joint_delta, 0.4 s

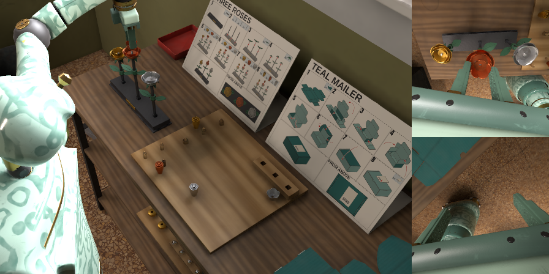R joints 95 57 -77 92 131 -124 77, 521 -355 226, 0 0 -100, 0 -100 0, 110. L joints 110 103 -84 84 136 -135 41, 286 672 260, 1 0 -100, 18 -98 1, 33. Torso joints 295. Base. Camera 312 -566 1127, 11 67 -73, 99 -17 -1

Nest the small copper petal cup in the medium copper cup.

L501510482508486530480467 B500500500
